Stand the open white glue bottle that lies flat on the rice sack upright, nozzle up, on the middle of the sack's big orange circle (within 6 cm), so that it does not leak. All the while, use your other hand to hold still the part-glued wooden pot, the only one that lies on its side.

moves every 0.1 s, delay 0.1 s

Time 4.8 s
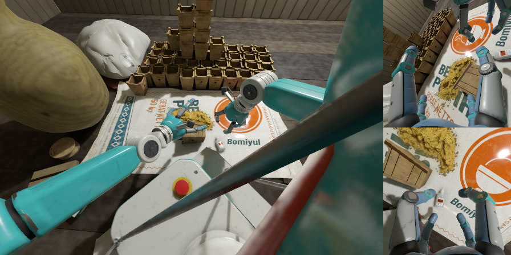C559 R540613319490599510595513471060t500463623i537500623m500537623r463500623e582530260 L500598318551544574582500443126t500573623i573500623m500427623r427500623e439533229

R490535498489514492500e466518519
R492534498490513493500
R493527498492510495500
R495518499495507496500
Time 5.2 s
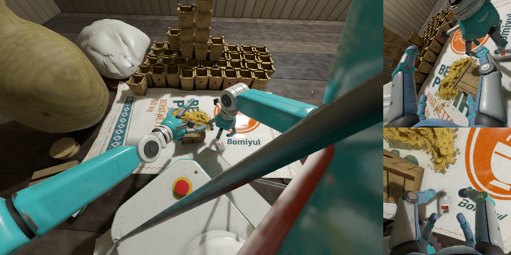C559 R536628318500600496588498453060t500463623i537500623m500537623r463500623e569537268 L500598318551544574582500443126t500573623i573500623m500427623r427500623e439533229

R497508499
hold
R501499500500500500500
hold
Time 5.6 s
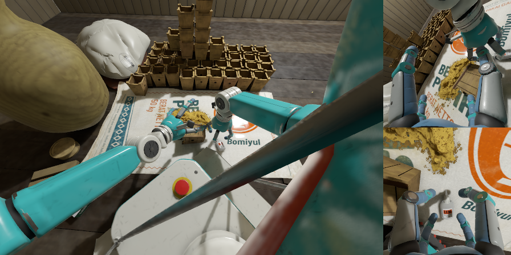C559 R536630317502600494587495451060t500463623i537500623m500537623r463500623e566538269 L500598318551544574582500443126t500573623i573500623m500427623r427500623e439533229

hold
R500498500
L500497500
R500498500
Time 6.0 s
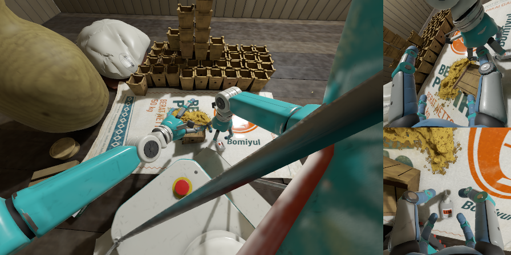C559 R536630317502600493587495451060t500463623i537500623m500537623r463500623e566538269 L500598318551544574582500443126t500573623i573500623m500427623r427500623e439533229

hold
hold
hold
L500500499
